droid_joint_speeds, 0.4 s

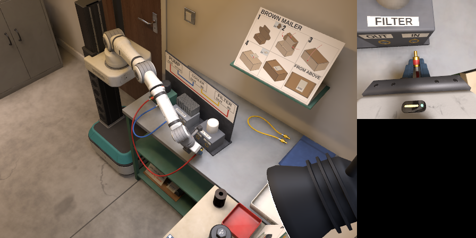R joints 16 78 37 33 63 65, 829 -106 40, 21 45 -87, 98 -13 17, 16. Torso joints 564. Base. Camera 1383 -903 1374, -44 50 -75, 73 68 2

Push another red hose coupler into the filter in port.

[0.00, 0.02, -0.04, -0.01, 0.03, -0.01, 1.00, 0.000, 0.000, 0.000, 0.000]
